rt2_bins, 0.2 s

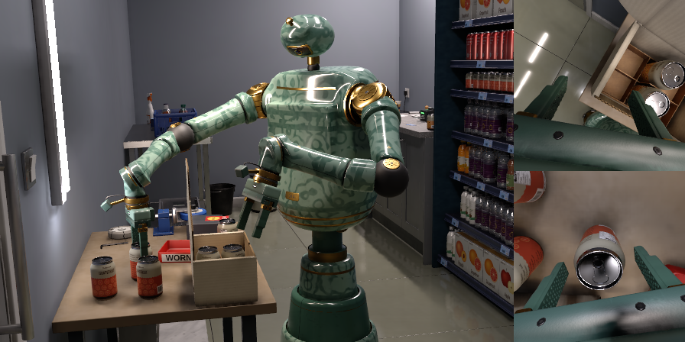R 579 -180 896, 0 0 -100, -27 -96 0, 88. L 459 177 996, 38 -9 -92, -23 -97 0, 81. Base. Camera 1394 1368 1417, -62 -76 -18, -77 64 -4

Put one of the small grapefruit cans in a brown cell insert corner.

0 127 128 120 128 128 128 51 128 128 128 128 128 128 67 128 128 128
